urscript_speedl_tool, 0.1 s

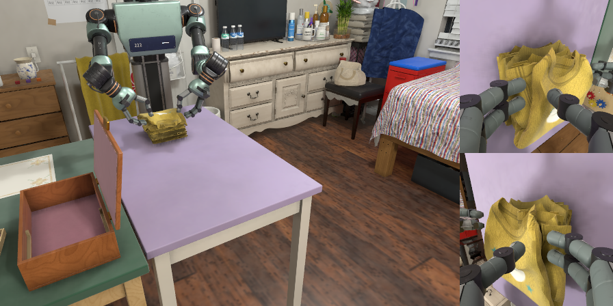R -342 455 1201, 57 78 25, -69 62 -37, 23, tips 0 -21 146, 12 20 147, -12 20 147. L -202 456 1259, -61 77 -18, -69 -62 -38, 23, tips 0 21 146, 12 -19 147, -12 -20 147. Base. Camera 563, -1 46 89, 100 3 0

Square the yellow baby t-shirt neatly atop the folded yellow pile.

speedl(in_tool([-0.002, -0.002, -0.026, 0.06, 0.01, -0.01]), a=5) # right
rq_move(198) # right
set_thumb([0.000, 0.000, 0.000]) # right
set_index([0.000, 0.000, 0.000]) # right
set_middle([0.000, 0.000, 0.000]) # right
speedl(in_tool([-0.008, -0.003, -0.026, -0.04, 0.00, 0.01]), a=5) # left
rq_move(199) # left
set_thumb([0.000, 0.000, 0.000]) # left
set_index([0.000, 0.000, 0.000]) # left
set_middle([0.000, 0.000, 0.000]) # left
set_base([0.000, 0.000, 0.00])
